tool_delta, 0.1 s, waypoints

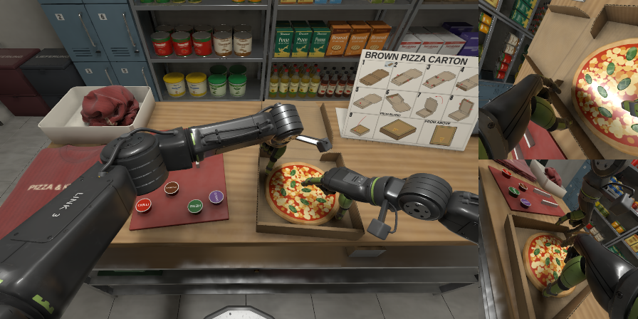R 214 503 302, -15 98 16, -67 -22 71, 71, tips 14 -11 123, 15 105 123, 6 44 74, -10 40 66, -21 39 60. L 92 505 434, -23 97 -10, -29 -17 -94, 39, tips 18 -8 124, 21 -81 126, 7 -44 74, -10 -41 66, -21 -39 60. Base. Head 0 49. Camera 576, 0 75 66, 100 0 0

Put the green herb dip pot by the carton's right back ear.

R500505479500500500501t500500500i500500500m500500500r500500500l500500500 L496503480500502501501t500500500m500500500l500500500 B500500500 E501499
